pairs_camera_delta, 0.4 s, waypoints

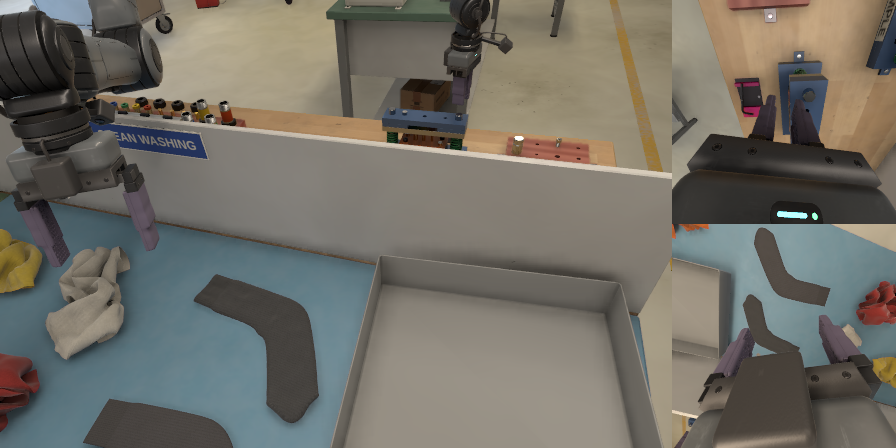R -267 23 526, 13 88 46, -98 18 -6, 94. L 311 -317 1135, 9 74 66, -54 60 -59, 25. Base. Camera 727, -9 -74 -66

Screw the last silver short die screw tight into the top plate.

R: position x=+0 y=+0 z=+0 | L: position x=+97 y=+16 z=+6 rotation rx=-3.5 ry=-27.9 rz=-24.8 | base forward=+0 left=+0 turn_left=+0.0
